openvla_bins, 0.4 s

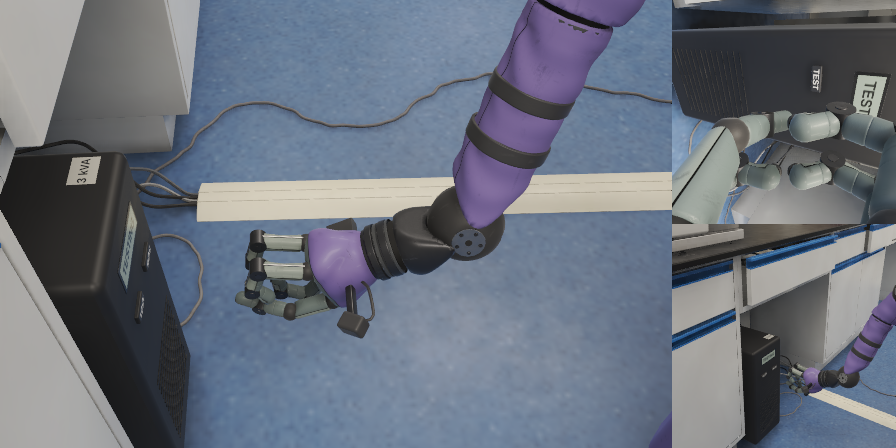R -98 79 770, -90 32 28, -42 -56 -71, 0, tips 0 0 147, 18 11 109, -18 11 108, -18 -11 108. Camera 988, 0 -64 -77

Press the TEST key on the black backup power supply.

128 128 128 128 128 128 117 136 92 135 128 154 158 128 155 158 128 101 158
